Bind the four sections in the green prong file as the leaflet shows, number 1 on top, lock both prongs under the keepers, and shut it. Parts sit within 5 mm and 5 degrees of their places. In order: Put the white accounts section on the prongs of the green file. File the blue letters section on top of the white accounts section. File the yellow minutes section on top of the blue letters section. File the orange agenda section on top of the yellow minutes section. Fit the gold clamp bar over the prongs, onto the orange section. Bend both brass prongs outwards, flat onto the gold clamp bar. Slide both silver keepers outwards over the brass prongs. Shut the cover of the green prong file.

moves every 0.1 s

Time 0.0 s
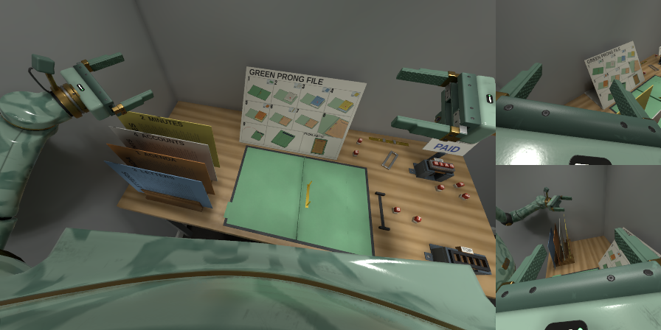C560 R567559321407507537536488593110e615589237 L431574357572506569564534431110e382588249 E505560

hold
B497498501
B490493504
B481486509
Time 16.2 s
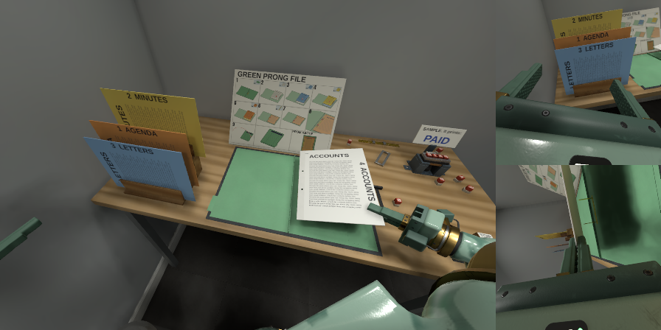C546 R579611319429521567523597495001e612578213 L387578300533506594588534467110e387588179 E478546

R500507501
R500507500
R500508499
R500510499
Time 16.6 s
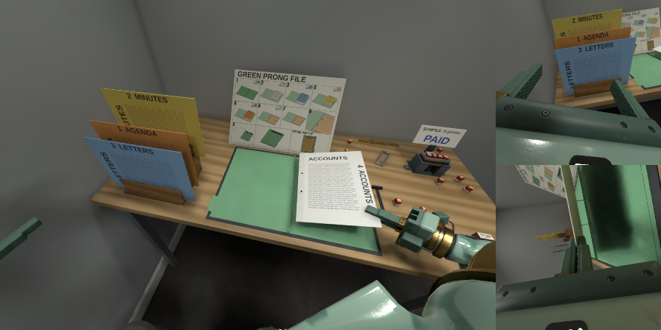C546 R579615320429521567523597495001e611580214 L387578300533506594588534467110e387588179 E478546

R500510500
R500505500
hold
hold
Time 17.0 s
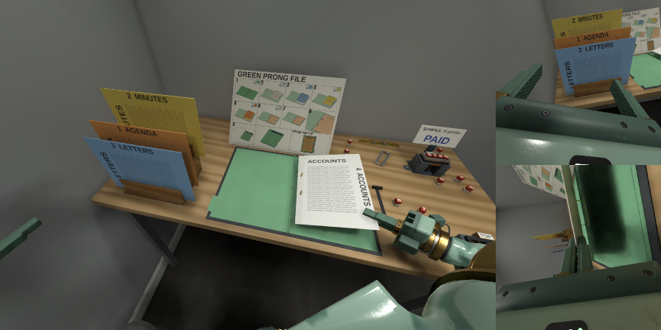C546 R579618320429521567523597495001e610581215 L387578300533506594588534467110e387588179 E478546

R500500500
R500500500500500500517
hold
hold
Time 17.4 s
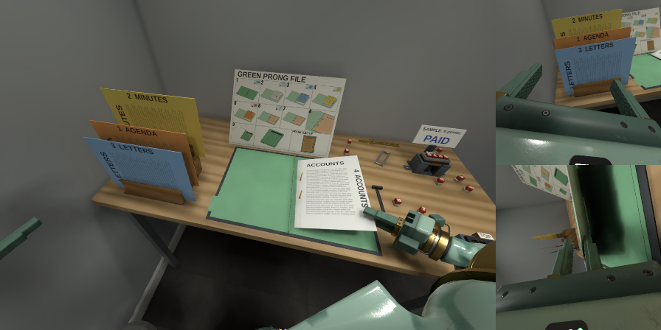C546 R579618320429521567523597495018e611581215 L387578300533506594588534467110e387588179 E478546

hold
R500500500500500499500
R500502500500500497500
R500504500499500495510
R501507499498500491500
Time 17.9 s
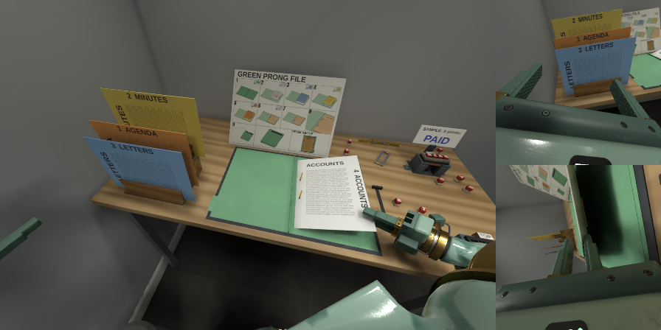C546 R579619320430524567527596494027e611580215 L387578300533506594588534467110e387588179 E478546

R501510499497500487510
R501512499497500485500
R501513499497499485506e511486505
R502513499496500484500e510487506
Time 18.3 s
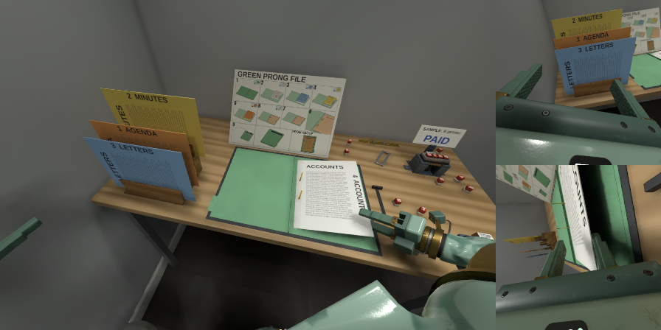C546 R579624319436541565546588490043e616574216 L387578300533506594588534467110e387588179 E478546

R505511499496500484500e509487503
R509507497497500485500e508486502
R513504497497500487500e506488500
R512501497498500490500e504491501
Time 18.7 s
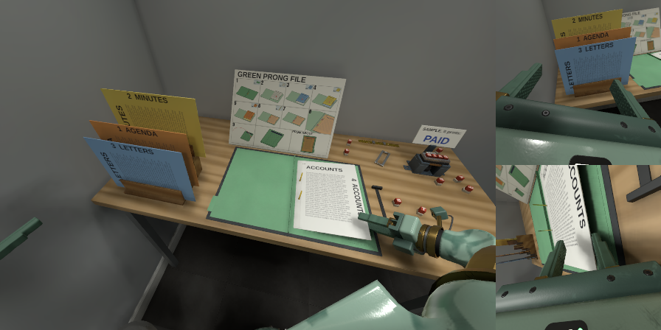C546 R583628319448557563565575486043e619569217 L387578300533506594588534467110e387588179 E478546

R508501498499500494500e501496499
R504500499499500497500e500499499
hold
hold
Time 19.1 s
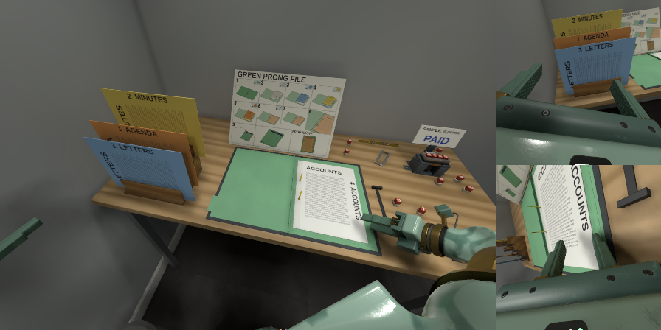C546 R585628318451561562569571485043e619568217 L387578300533506594588534467110e387588179 E478546

hold
R498491500500500499500e499499497
R495482502e497501495
R487472506501497497500e495508498
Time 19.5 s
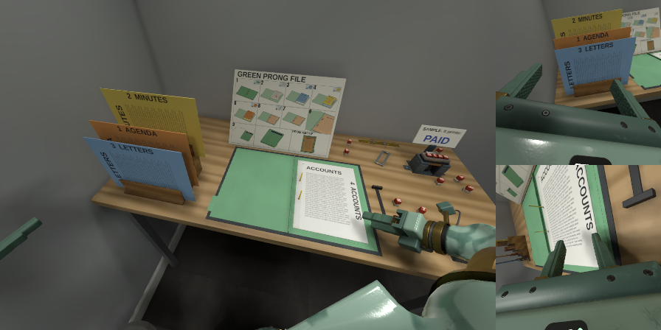C546 R584624318452562562570570484043e619568216 L387578300533506594588534467110e387588179 E478546

R477467510502494496500e495515505
R466477517503491495500e498523519
R458490524504487494500e505523538
R454499528505484493500
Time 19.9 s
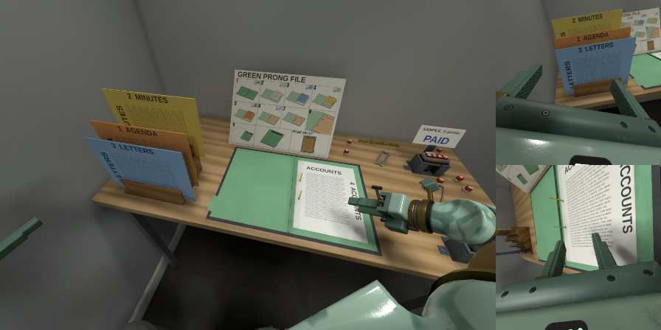C546 R571615326449563558576565497043e619576224 L387578300533506594588534467110e387588180 E478546

R453501527506484493500
R452500524506484494500
R452498522506483494500
R453496519506483494500
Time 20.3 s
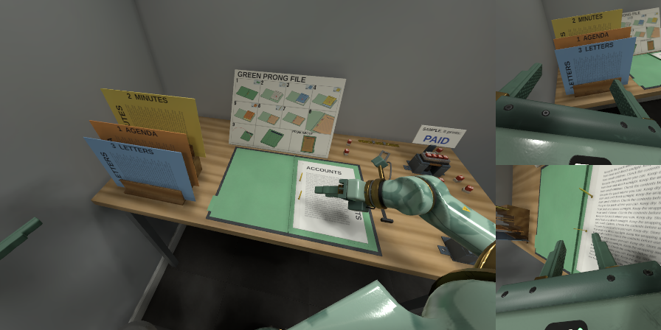C546 R550615337442564551580556521043e622580248 L387578300533506594588534467110e387588179 E478546

R454493515505483494497
R458490510505484494497
R462488506505486494500
R465487504504487495500
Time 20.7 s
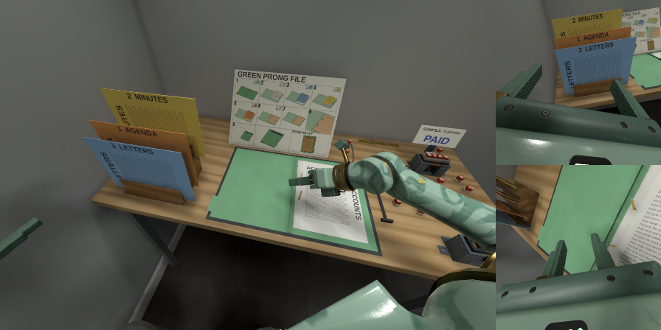C546 R532611342438566542578546543040e620578270 L387578300533506594588534467110e387588179 E478546

R466486503504487495500
R465486501504487496500
R464484500505486496500
R461480498505485495500
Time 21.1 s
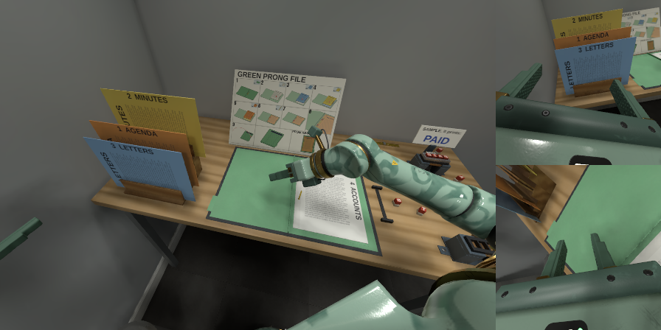C546 R517605343436568535571537560040e613579286 L387578300533506594588534467110e387588179 E478546

R458477497505484494497
R456475496505483494500
R456474495505483494500
R457473495506483494500
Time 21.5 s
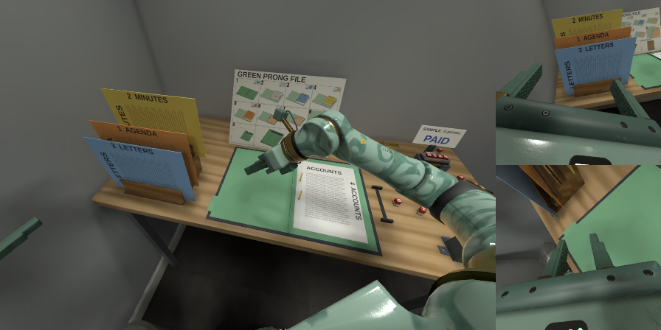C546 R499595341435572524558525578037e598579303 L387578300533506594588534467110e387588179 E478546

R457472495506483493500
R456473495506483493500
R455474496505484494497
R453475497505485494500
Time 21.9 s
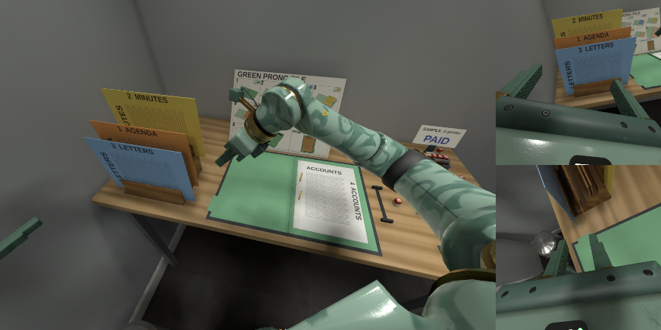C546 R480584339438577515538513591034e578573318 L387578300533506594588534467110e387588179 E478546

R452477499504486494500
R451482501503489493500
R450488504502492493500
R451494508501495494500
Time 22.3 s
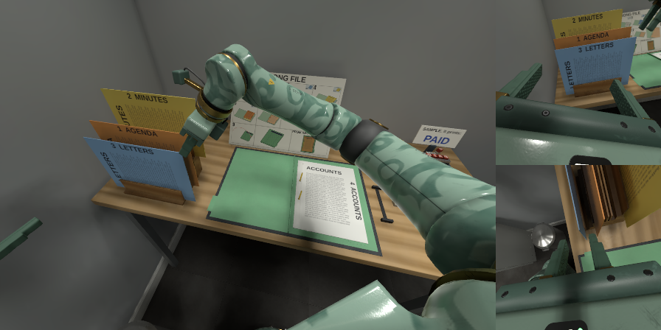C546 R458576339445583508523506597034e554561326 L387578300533506594588534467110e387588179 E478546

R456498510500498496500
R467500509500500497500
R478501506500501498500
R490501504
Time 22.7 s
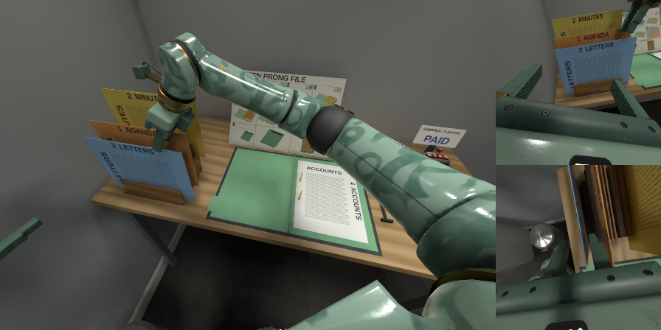C546 R443576342450587506521505598034e537554326 L387578300533506594588534467110e387588179 E478546

hold
hold
hold
R500507500500500500497
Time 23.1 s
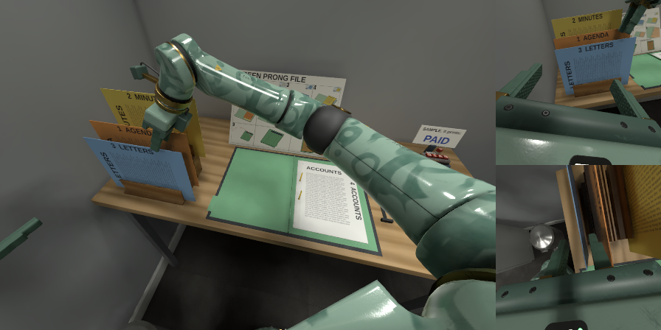C546 R443576343450586507521505598034e537555326 L387578300533506594588534467110e387588179 E478546

R500514501500500500493
R501520501e501516497
R501522500500500500497
R500520499
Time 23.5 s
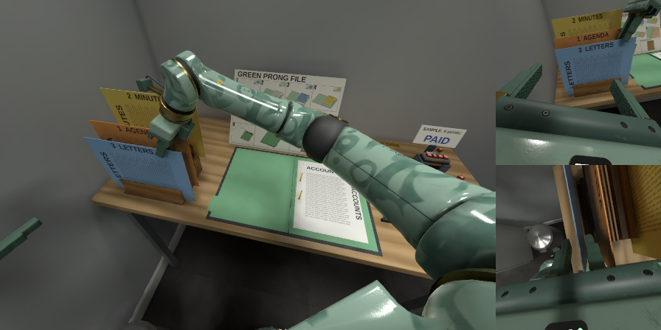C546 R443584343450586507521505598024e537560324 L387578300533506594588534467110e387588179 E478546

R500515500
R501508500
hold
hold
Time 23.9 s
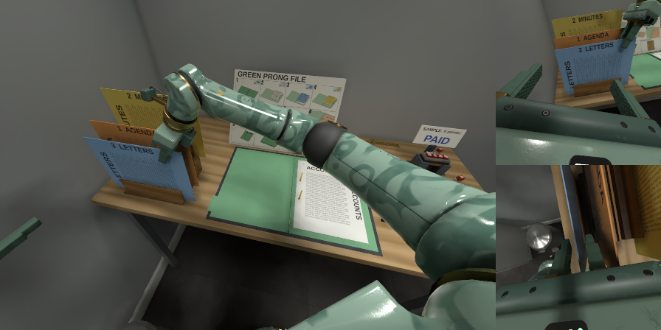C546 R443588343450587507521505598024e538562324 L387578300533506594588534467110e387588179 E478546

hold
hold
R500499499500500500476
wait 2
R500500500
hold
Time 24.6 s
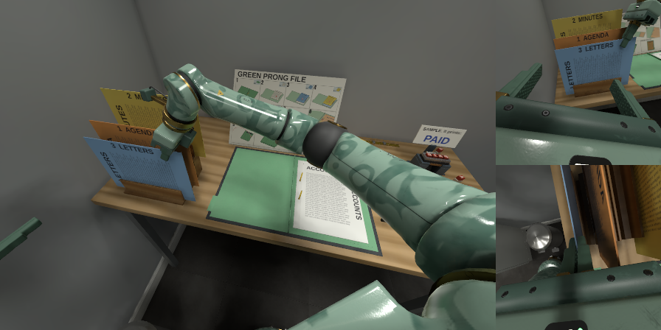C546 R443588343450587507522504597001e538562324 L387578300533506594588534467110e387588179 E478546

hold
R500491500
R501480501500499501500
R505466501500499503500
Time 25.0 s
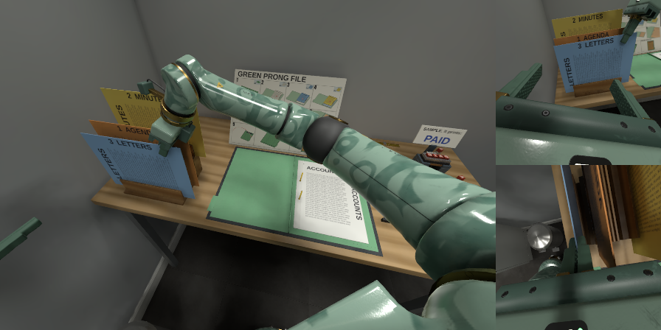C546 R443583344450586507521505598002e538560324 L387578300533506594588534467110e387588179 E478546

R512461499501500506500
R524470495502501511500
R535484492503501515500
R542493491504500518500e556538491
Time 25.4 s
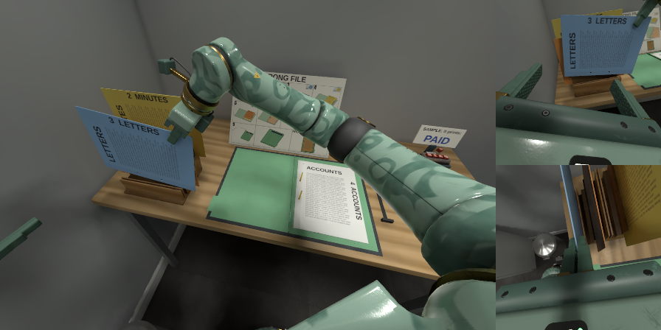C546 R454572342436576511522505598001e551561326 L387578300533506594588534467110e387588179 E478546

R543495490504500519500
R543496490503501519500
R544495490503501518500
R545494489504501518500
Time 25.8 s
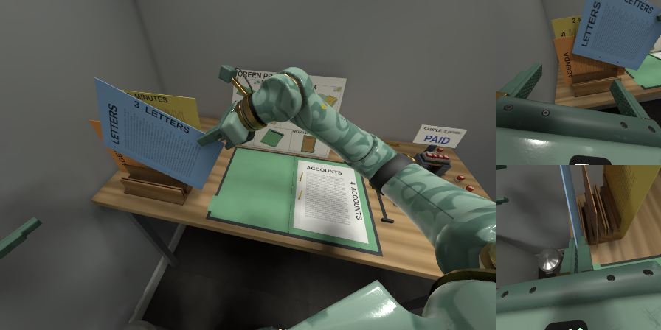C546 R473569338418555516522505598001e575577317 L387578300533506594588534467110e387588179 E478546

R544494489504501519500
R542494490504501518500e549522453
R541494491503501517500e544517451
R539494492503501516500e539513451
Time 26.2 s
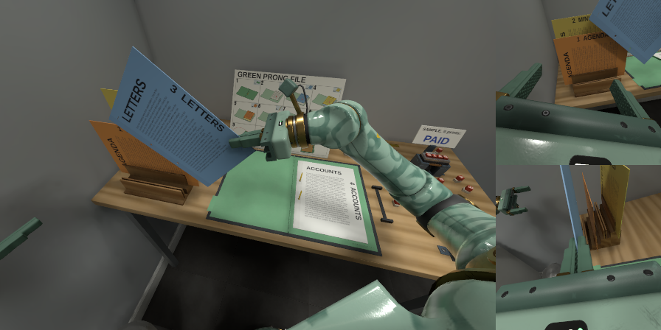C546 R491567334407530519522505598001e597586298 L387578300533506594588534467110e387588179 E478546

R538495492503500516500e533511451
R536495493503500515500e525512451
R535495493503501515500
R534495494503502514500
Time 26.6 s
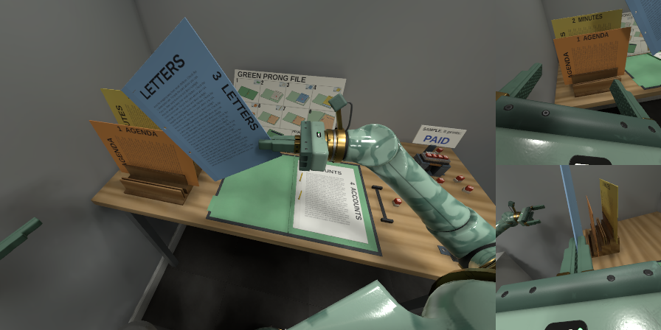C546 R507565330402508520521505598001e608591277 L387578300533506594588534467110e387588179 E478546

R535496494502502514500
R541499493499503516500
R546503492496504517500
R543508493492506515500
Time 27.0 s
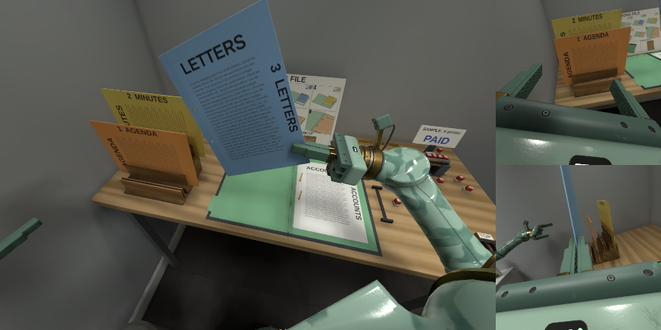C546 R524565327404487525523512597001e605599255 L387578300533506594588534467110e387588179 E478546

R538514495487507512500
R531518496484507508500
R527520497483506506500
R525520497482506506500
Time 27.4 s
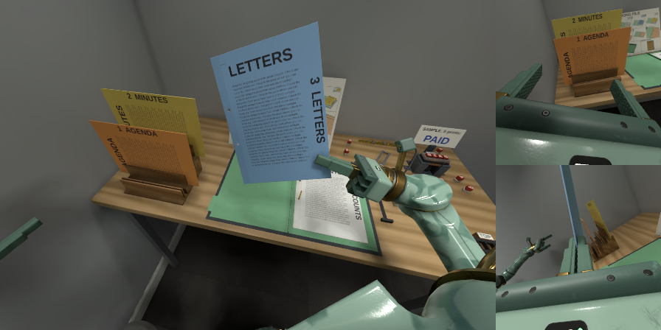C546 R537572325409484537530536588001e603600238 L387578300533506594588534467110e387588179 E478546

R524521498482506506500
R523520497482506505500
R523520497482506505500
R524520497482506505500
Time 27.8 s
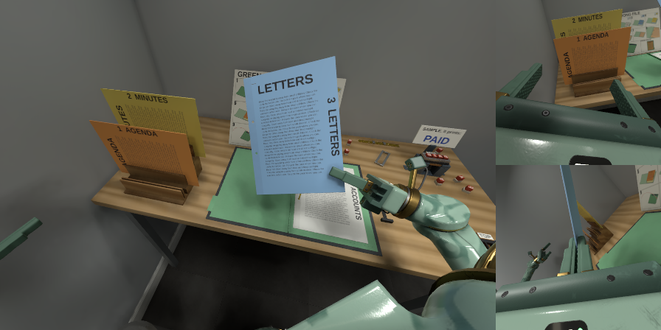C546 R547581324414489549533561572001e602597227 L387578300533506594588534467110e387588179 E478546

R524520497483506505500
R523521497483506505500
R523521497483506505500e499492484
R524520496483506505500e500492486
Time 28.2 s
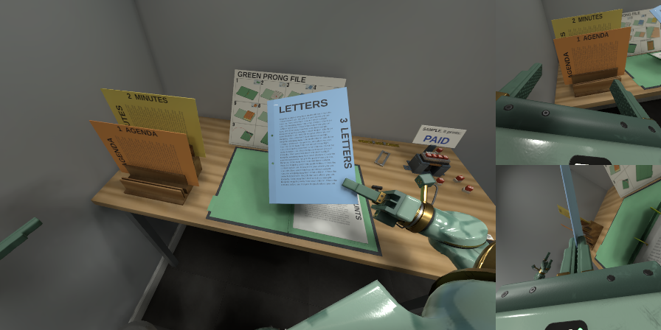C546 R557590323419497559533580550001e602593219 L387578300533506594588534467110e387588179 E478546

R524520496483506505500
R523521496482506505500
R523521496483506505500
R524521496483505505500
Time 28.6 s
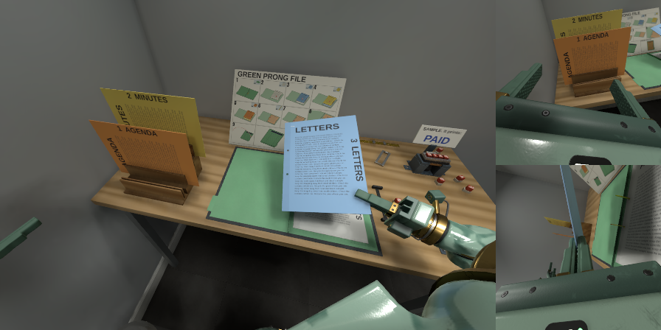C546 R568599321424507565530592525001e604588214 L387578300533506594588534467110e387588179 E478546

R524521496483505505500
R522519496484506505500
R519517496486506504500
R515513497489504503500
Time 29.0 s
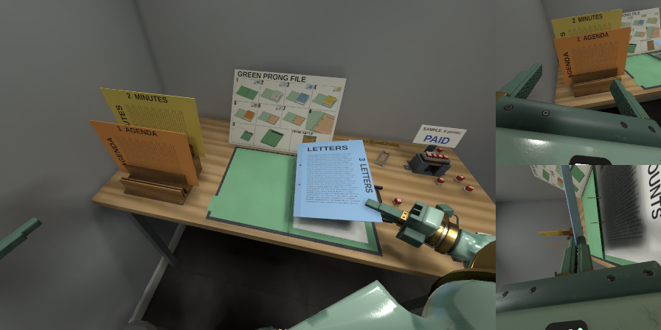C546 R576607320429518568525597500001e607582212 L387578300533506594588534467110e387588179 E478546

R510509498492502502500
R505505499496501501500
hold
R500499500
hold
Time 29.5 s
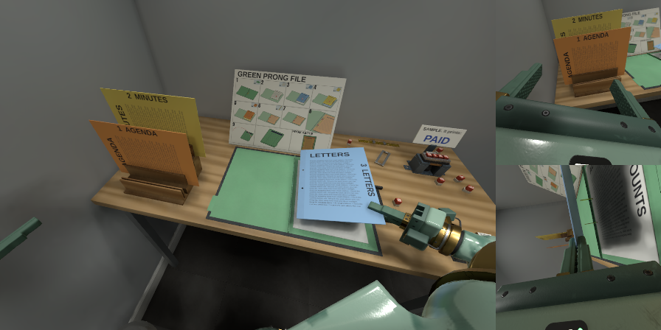C546 R578609319430521568524597494001e609581212 L387578300533506594588534467110e387588179 E478546

R500500500
R501503501
R501506501
R501508501501499500500
